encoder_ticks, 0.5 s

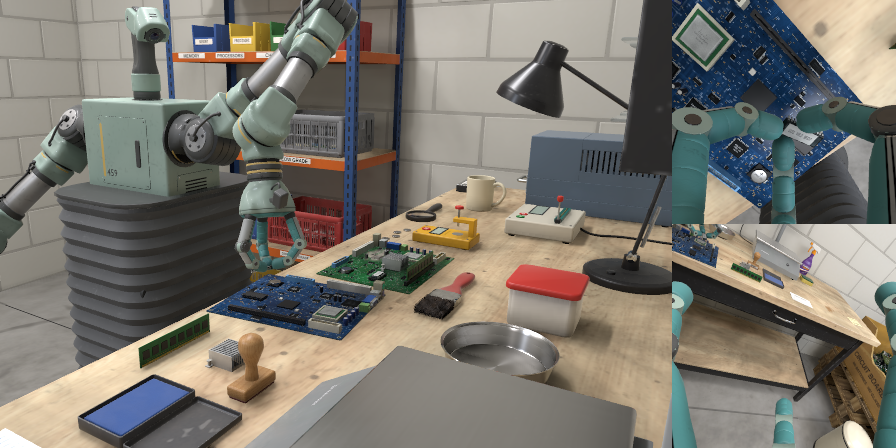R joints 32 25 8 123 -107 98 -142, 428 -120 201, 19 98 -7, 98 -20 -1, 142, tips 0 -82 147, 71 41 147, -71 41 147. L joints 12 136 -45 132 -97 44 4, 257 534 66, 17 19 -97, 98 -16 14, 13, tips 0 19 132, 9 -5 130, -12 -8 132. Torso joints 315. Camera 974 1078 383, -83 -49 -25, -51 86 1
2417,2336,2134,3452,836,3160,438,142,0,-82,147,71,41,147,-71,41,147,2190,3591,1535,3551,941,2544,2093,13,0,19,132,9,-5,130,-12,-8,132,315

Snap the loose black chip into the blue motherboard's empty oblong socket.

2418,2336,2134,3452,835,3160,439,142,0,-82,147,71,41,147,-71,41,147,2220,3506,1499,3518,1083,2601,1762,0,0,14,129,9,-5,129,-8,-1,128,314
